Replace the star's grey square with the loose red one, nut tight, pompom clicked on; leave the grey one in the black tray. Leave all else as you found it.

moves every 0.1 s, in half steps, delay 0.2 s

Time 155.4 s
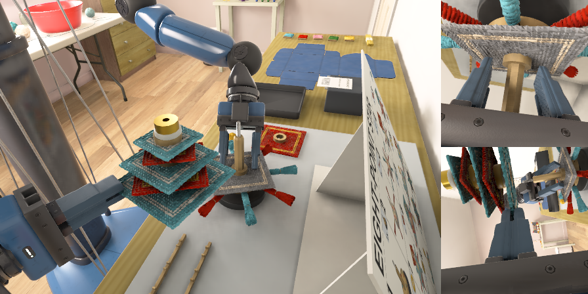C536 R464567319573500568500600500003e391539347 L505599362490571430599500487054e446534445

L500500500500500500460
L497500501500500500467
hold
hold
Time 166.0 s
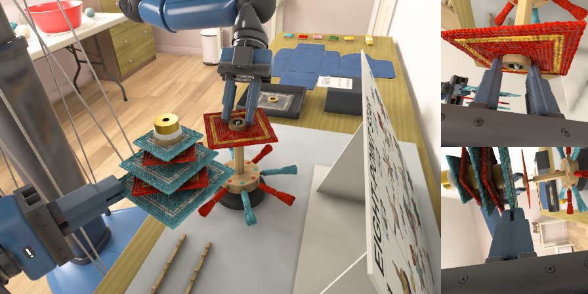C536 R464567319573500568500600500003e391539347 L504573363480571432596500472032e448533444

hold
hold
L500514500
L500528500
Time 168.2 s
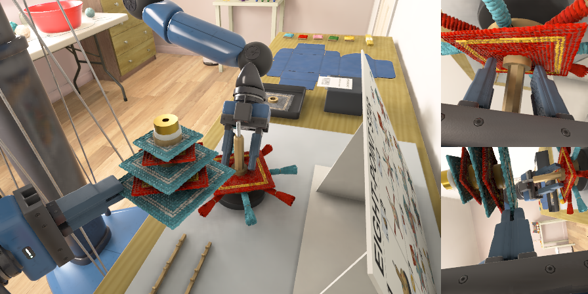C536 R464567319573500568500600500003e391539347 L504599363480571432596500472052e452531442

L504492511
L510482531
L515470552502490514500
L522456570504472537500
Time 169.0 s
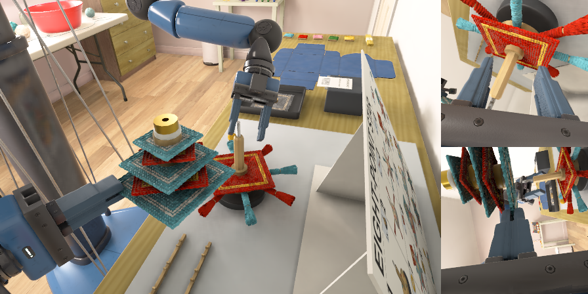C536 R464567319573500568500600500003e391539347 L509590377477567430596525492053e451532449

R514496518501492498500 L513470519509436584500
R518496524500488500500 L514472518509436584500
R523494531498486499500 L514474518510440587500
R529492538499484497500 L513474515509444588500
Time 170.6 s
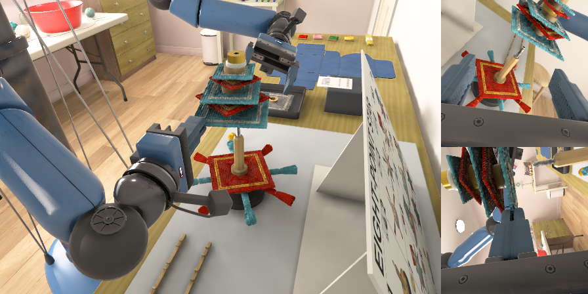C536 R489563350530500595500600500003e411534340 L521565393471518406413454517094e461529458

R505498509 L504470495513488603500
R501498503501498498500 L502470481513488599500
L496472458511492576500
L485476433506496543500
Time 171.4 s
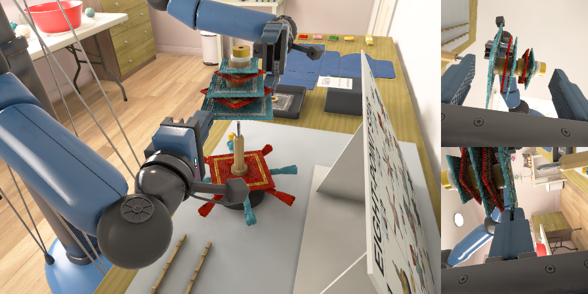C536 R491562353525500597501600500003e416532339 L519554380474500404501400500094e461528454

hold
hold
hold
hold
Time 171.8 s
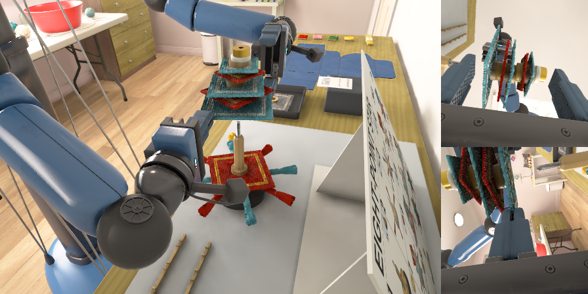C536 R491562353525500597501600500003e416532339 L519554377474500404500400500094e460529452

hold
R498498499
hold
L500498500
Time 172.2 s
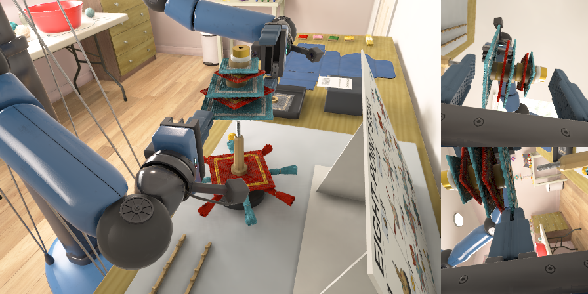C536 R491562353525500597501600500003e416532339 L519554377474500404500400500094e460529452

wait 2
L498512499
L497528496
L498538495
L499542493
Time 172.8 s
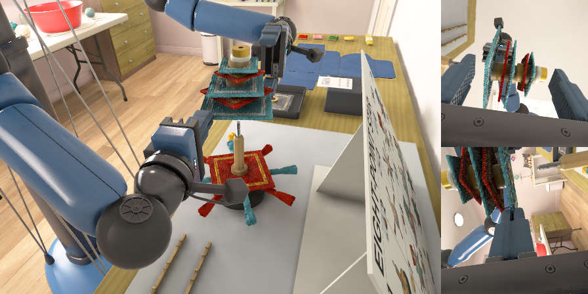C536 R491562353525500597501600500003e415532339 L519554377474500404500400500094e461528452

L497532488
L494518484
L493508481
L494502480
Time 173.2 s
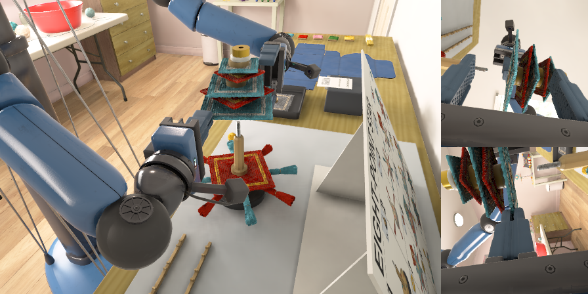C536 R491562353525500597501600500003e415532339 L518563375474500404500400500094e465525450

L494498480
L495498482
L498500490
L499500497
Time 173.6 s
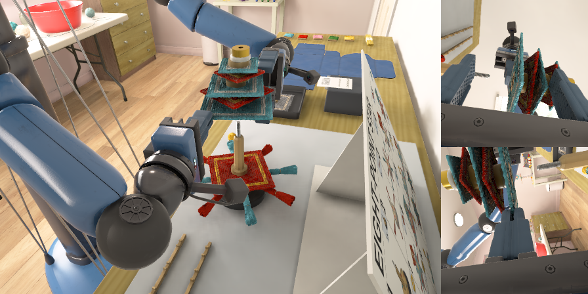C536 R491562353525500597501600500003e415532339 L517564371474500404500400500094e466525448

hold
hold
hold
L495500491
L492500479
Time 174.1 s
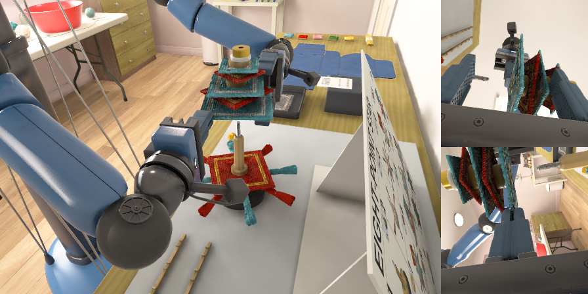C536 R491562353525500597501600500003e415532339 L517564369474500404500400500094e466525448

L492500474
L493500477
L492500485
L492498494
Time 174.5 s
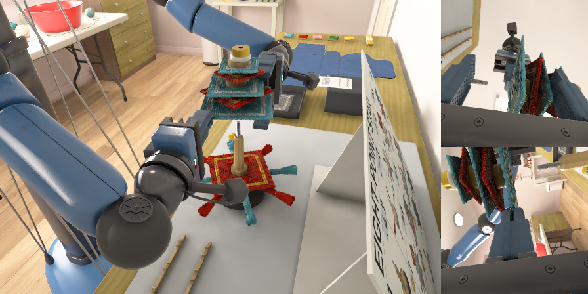C536 R491562353525500597501600500003e415532339 L515564365474500404500400500094e465524446

L491498500
L491498500
L491500500
L493500501
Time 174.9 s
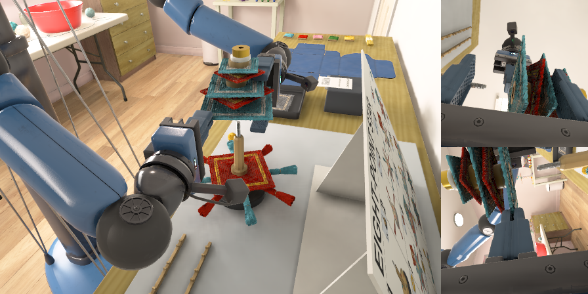C536 R491562353525500597501600500003e415532339 L514564363474500404500400500094e464525445

hold
L497500501
hold
hold
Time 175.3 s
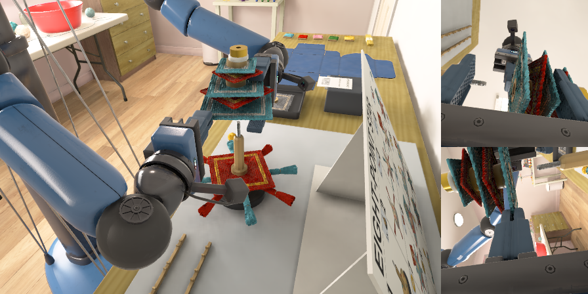C536 R491562353525500597501600500003e415532339 L512564363474500403500400500094e462527446

L497498501
hold
hold
L498500499
L501500503
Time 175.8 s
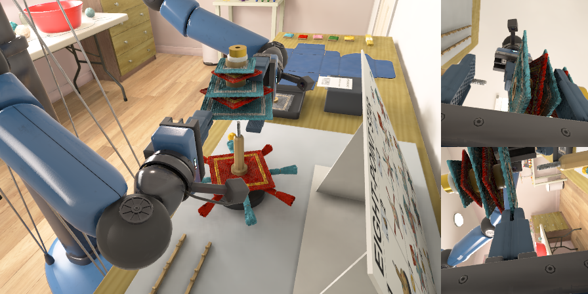C536 R491562353525500597501600500003e415532339 L512564363474500403500400500094e461527446

L506500507
L508498515
L509498522
L511500532
L512498539
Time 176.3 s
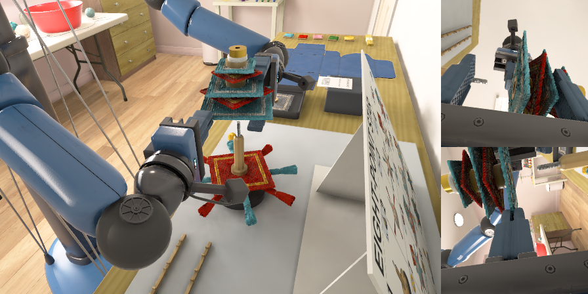C536 R491562353525500597501600500003e415532339 L513564364474500404500400500094e462527447

L512490536
L510480529
L506466516
L498456504
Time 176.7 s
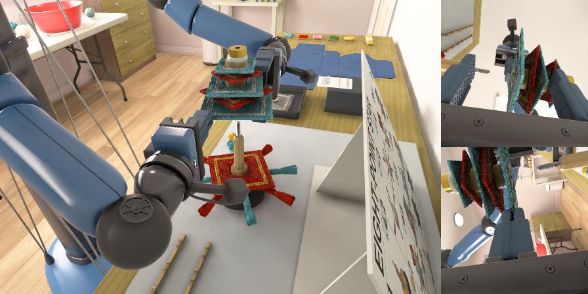C536 R491562353525500597501600500003e415532339 L516563373474500403500400500094e463527450

L494462488
L492474474
L490486464
L488496459
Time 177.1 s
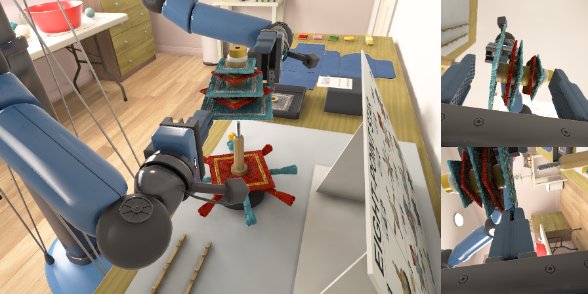C536 R491562353525500597501600500003e415532339 L516555374474500403500400499094e459529451

L488500459
L488500459
L490500469
L492500481
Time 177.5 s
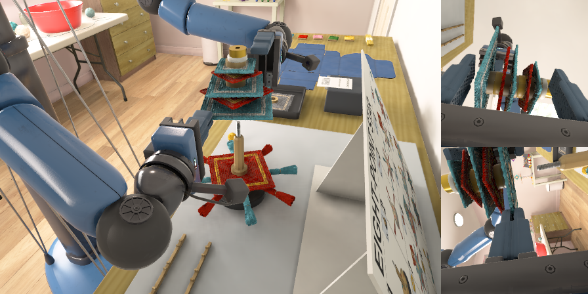C536 R491562353525500597501600500003e415532339 L514554365474500404500400500094e458529448

L494500493
L496500503
L497500507
L496498505
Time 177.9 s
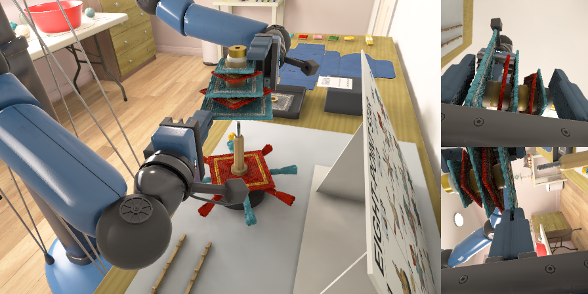C536 R491562353525500597501600500003e415532339 L512554360474500404500400500094e457529446

L496498503
hold
hold
hold
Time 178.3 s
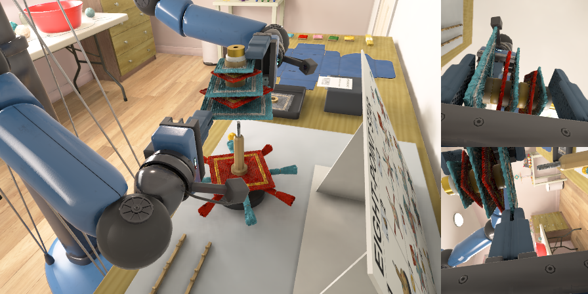C536 R491562353525500597501600500003e415532339 L512554361474500403500400500094e456530447

hold
L499500502
hold
hold
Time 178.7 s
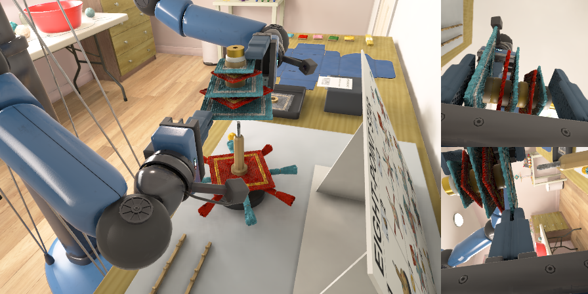C536 R491562353525500597501600499003e415532339 L512554361474500403500400500094e456530447

L503500504
L507500508
L513498528
L518498551
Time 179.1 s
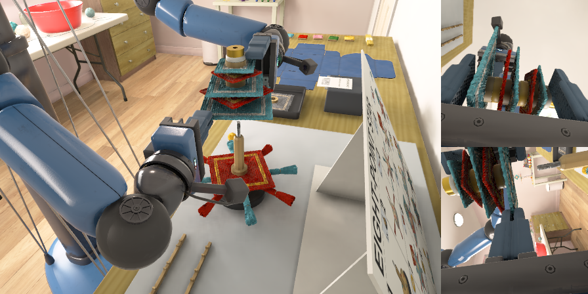C536 R491562353525500597501600500003e415532339 L512554362474500404500400500094e457530447

L520498569
L523498582
L524500584
L523500582500500496500
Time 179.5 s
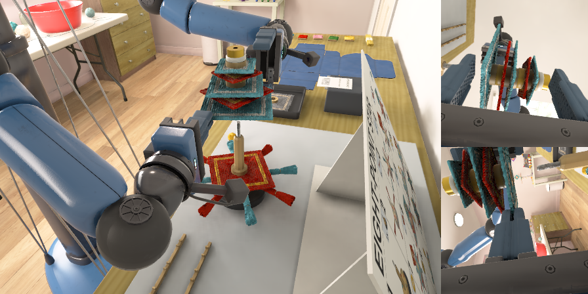C536 R491562353525500597501600500003e415532339 L516554372474500403500400500094e458530451

R499500502502504501500 L520504574496502476500
R498500504502508501500 L515508562494506453460
R497500507501510498500 L504512542490510427500
R496502509501512498500 L497516525489514406500
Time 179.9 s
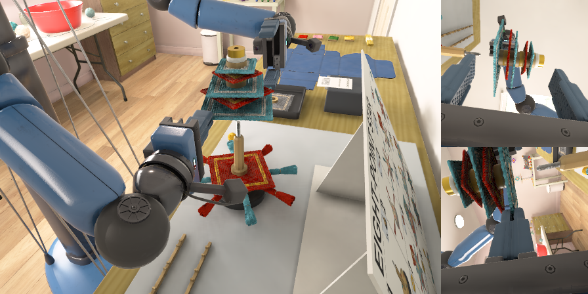C536 R491562353527500596500600500003e415532339 L521554390474501404492400501094e461529457

R493504510500516500500 L494520513486514398500
R495504511500518500500 L495520506485514396500
R494504513501522498500 L494520504487514397500
R493506514501524498500 L496520503487514397500
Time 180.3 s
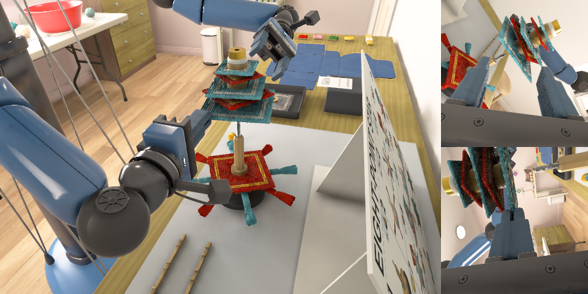C536 R490563355538501593500600499003e408536344 L521559397469514406427433514054e463528459

R492506516501526498500 L495520502487518397500
R493506514501526498500 L493518501486524398500
R492506512503524499500 L493518501488530399500
R494506513503522499500 L494520499490532400500
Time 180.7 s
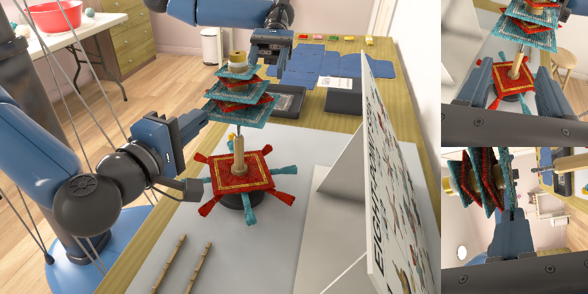C536 R489564358552500585500600500003e397539352 L520563397474526407404497527054e458531459

R495508511500520500500 L494520499491536403500
R494508508500516500500 L494520499491540403500
R495512506501512498500 L495520502490544404500
R497518505501510498500 L492520503491548407500
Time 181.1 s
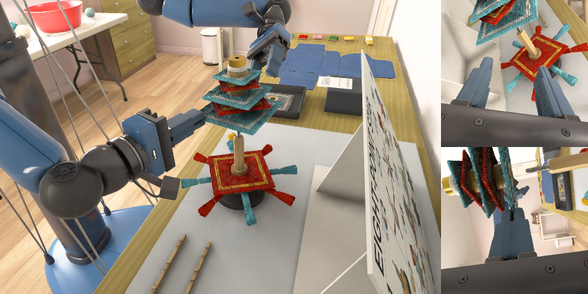C536 R488566361567500574500600500003e387540359 L519568397476540411446570546054e455532459

R498522504500506500500 L493518501493550408500
R500526500 L493518501493552408500
R500530500 L493520501492556410500
R500528500 L495520502493558412500
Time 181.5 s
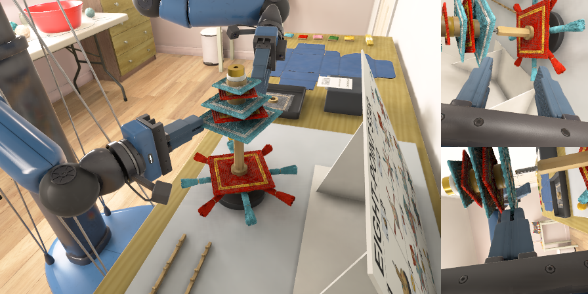C536 R487570362572500570500600500003e383540362 L517572398476550416513587548054e453533458

R500524500 L495518502494562415500
R500520500 L495518502495564418500
R499512502 L495518502496564420500
L495516502495562427500
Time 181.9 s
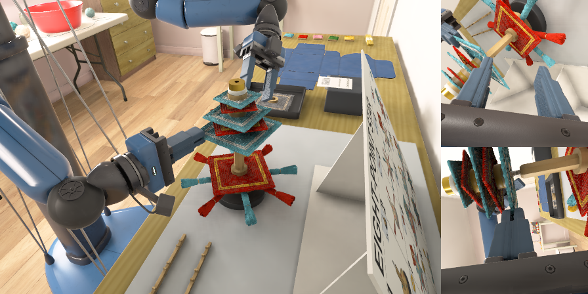C536 R487576362572499570500600500003e386540360 L516576398478561424580556521054e451534457

L495512502496548447500
L496508503498532466500
L497504501500518482500
hold
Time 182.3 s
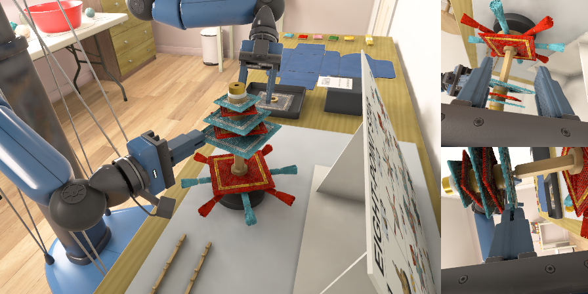C536 R487578362572500570500600500003e386540360 L515580398480570431597505477054e449534456

hold
hold
R501508498 L499496497507484512484
R501518498 L497494492516466527500
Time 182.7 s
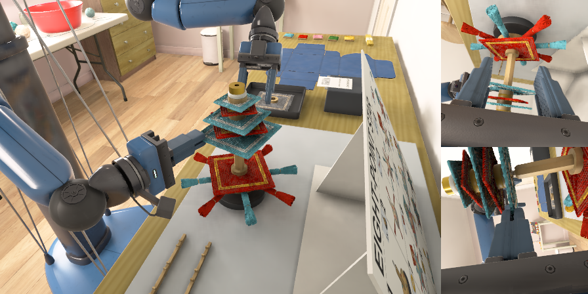C536 R487578362572500570500600500003e386540360 L515580398480571432596500472054e449534456

R500522500 L495490487527448541500
R500526500 L494488484533432551500
R502536501 L495486482536422555500
R502536501 L495486482536418555500
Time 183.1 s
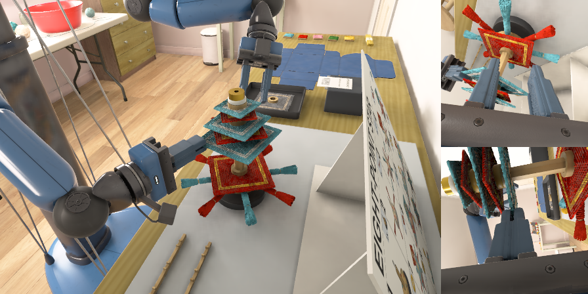C536 R488581362572499570501600500003e388540358 L514579397482575437598521496038e448535455

R501534503 L495486482533414551500
R501526503 L495486482533410547500
R500522500 L496484480530406543500
R500520500 L496484480527402537500
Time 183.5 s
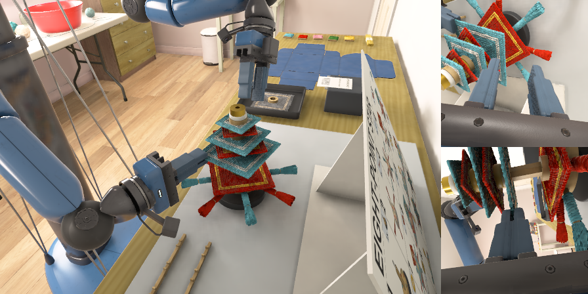C536 R488589361572499570501600501003e393540355 L513576393485584448565548559038e447534452

R502520501 L496486480527400533500
R502520501 L495486478527398533500
R502522501 L494486475526398530500
R502522501 L493488472524398529500
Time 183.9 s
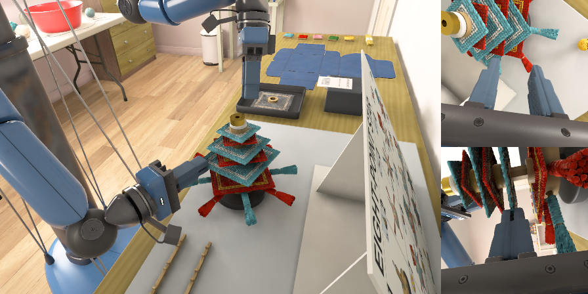C536 R488594361572499570501600500003e397539353 L512573388494592460492539592038e446534448

R502518501 L490490469525398527500
R502514501 L489488466524396525500
R501510503 L487490458523396522500
L485494453523396517500
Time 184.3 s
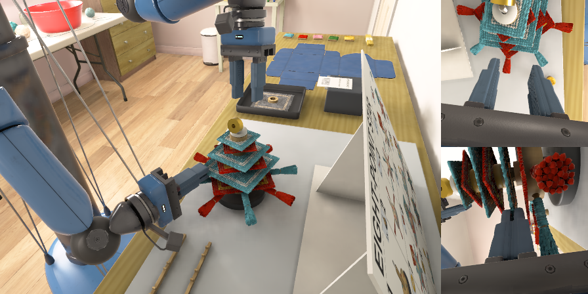C536 R488598361572499570501600500003e402538349 L510570382498597476423514562038e448532441

L483498448522398510500
L483502448518404504500
L488512459513424500500
L493526472510448498500
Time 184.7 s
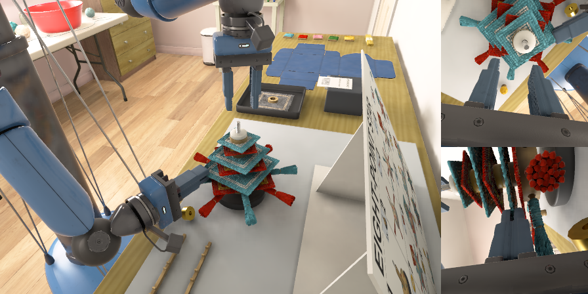C536 R488599361572499570501600500003e404537348 L506569370498600494402497480038e452527430

L496534485505472498500
L498534495500488500500
L500522500
hold
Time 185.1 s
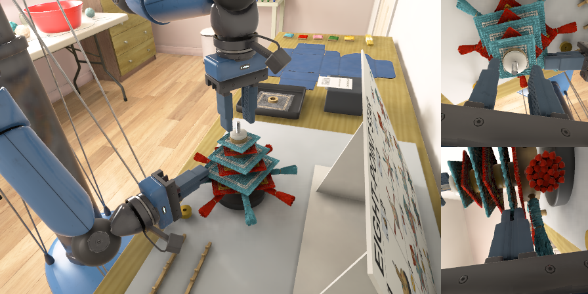C536 R488599361572499570501600500003e404537348 L505575364500600501415500448038e452523424

hold
hold
R502500501500500500510 L499474502500504500500
R502500501500500500509 L496452498500514500506
L486454491500548500500
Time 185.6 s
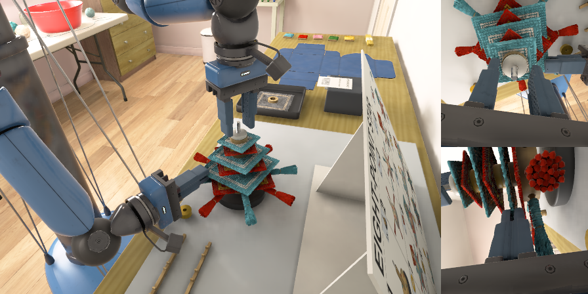C536 R488599361572499570501600500003e403537348 L505577365500600500415500447038e452524424

R498498499 L476470486500584500500
R488498488 L470484484500600500500
R474500476 L467496482500604500500
R465500470 L467502482500606500500
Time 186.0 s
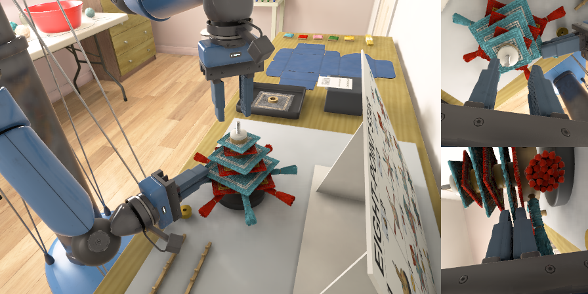C536 R488599361572499569501600500013e403538348 L502568363500600500402500481038e451523423

R460498468 L466504484502606501500
R447494468 L467502485500606500500
R432492470 L468502483500606500500
R422488474 L468502483500606500500
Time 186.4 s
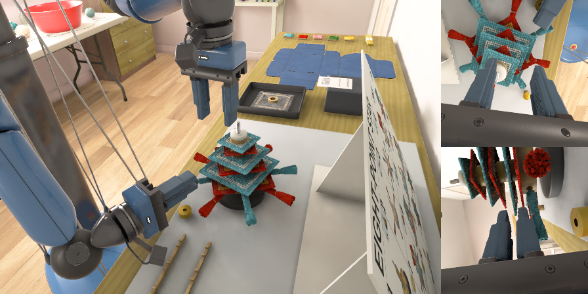C536 R481599355572499569501600500012e399538348 L495568359500600500418500557044e448524422

R414486475 L468502483500606500500
R413484474 L470504484500606500500
R417486474 L468504483500606500500
R432490479500498500500 L468508483500606500500
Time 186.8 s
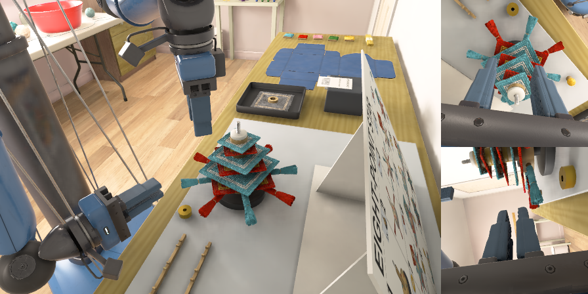C536 R466598349572500569500600500012e389540354 L489568356500600500475500597044e445525421

R453492487 L469512481500606500500
R477494493 L470520484500606500500
L472530485500602500500
L476550489502584501500
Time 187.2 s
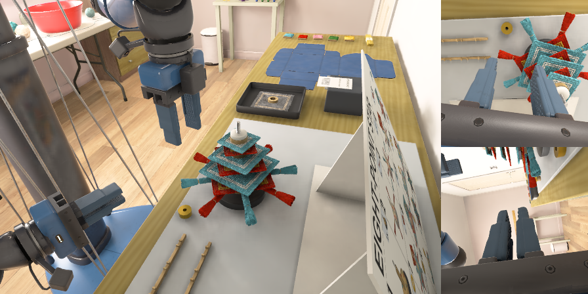C536 R450595344572500569500600500012e386540358 L482570352500600500554500584044e442525420

L482568491500564500500
R500500500 L493580497500536500500
L500584500
L504586502
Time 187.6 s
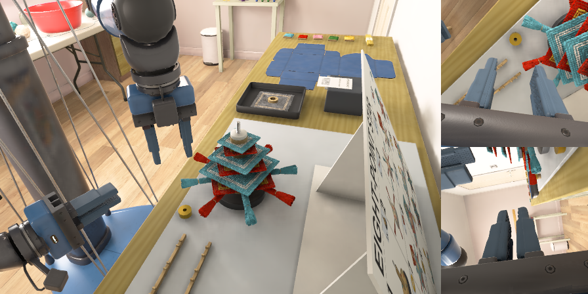C536 R448595344572500570500600500012e386540358 L476581348500600500597500525044e439526419

L504584502
L504568502
L502548501
L501526503
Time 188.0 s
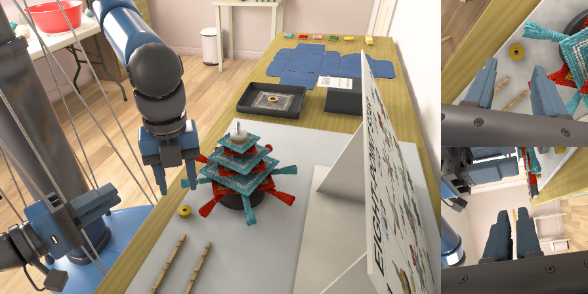C536 R448595344572500570500600500012e386540358 L476601349500600501598500520044e440524418

hold
L500500500
hold
hold
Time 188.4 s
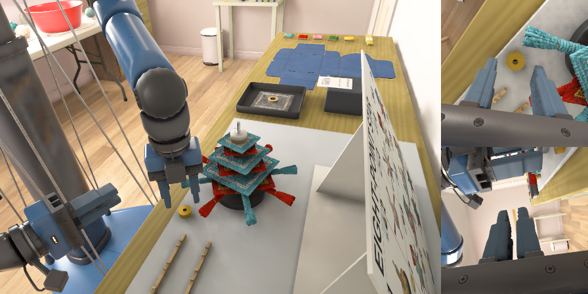C536 R448595344572500570500600500012e386540358 L476607349500600500598500520044e441523416

L500512500500500500496
L499526502
L500528500
L500524500
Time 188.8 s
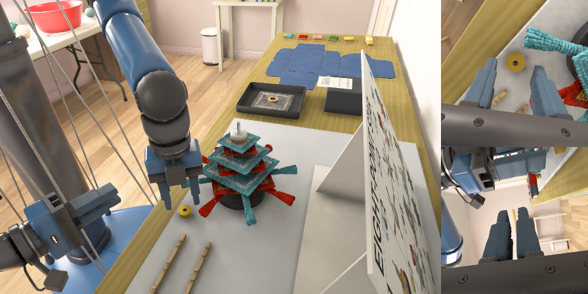C536 R448595344572500570500600500012e386540358 L476609349500600501598500520044e442523415

L500522500
L499520502
L500510500
hold
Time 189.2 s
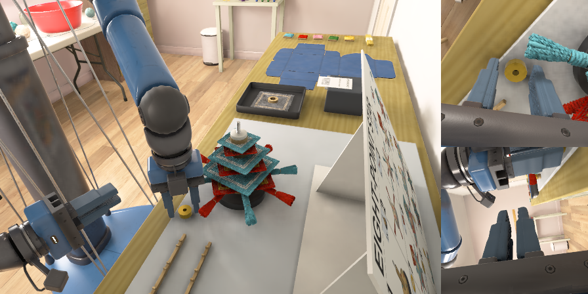C536 R448595344572500570500600500012e386540358 L476615349500600501598500520040e443520412

L500500500
L500500500500500500460
hold
hold
hold
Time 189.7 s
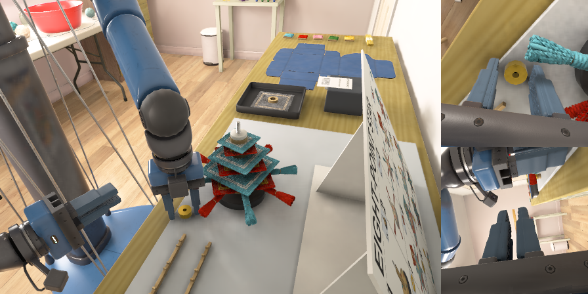C536 R448595344572500570500600500012e386540358 L476616349500600501598500521040e444518411

hold
hold
hold
hold
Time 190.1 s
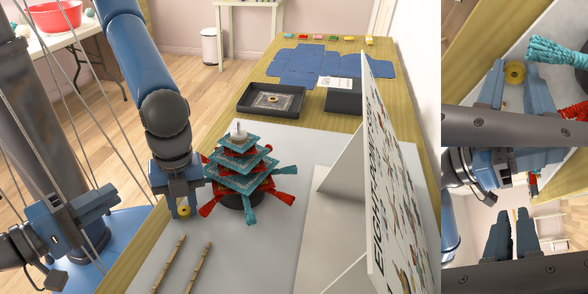C536 R448595344572500570500600500012e386540358 L476616349500600501598500521027e444518411

L498476499
L498452499500498500500
L497436501500486500500
R502498501 L497422501500468500500
R520500505 L498402499500438500500
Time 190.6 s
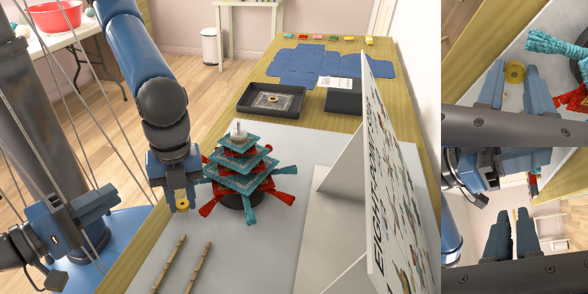C536 R448595344572500570500600500012e386540358 L476609349500600500597500523027e442522414

R542502509 L498386499500408500500
R568506515 L502386501499394502500
R589508518 L509398504501392503500
R593508519 L520424509502392501500
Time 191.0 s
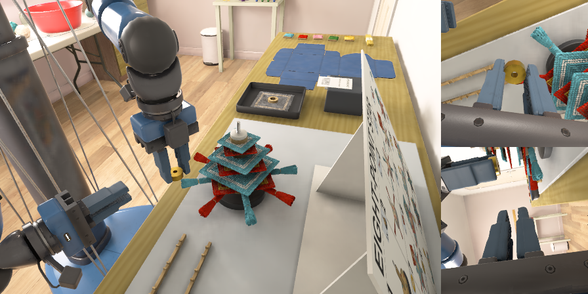C536 R454595345571500570500600500012e386540357 L475587349501600500572500570027e439526420

R585508521 L529448514500390500500
R567510523 L535468519500390500500
R547512522 L541478521500392500500
R534512523 L542488524500392500500
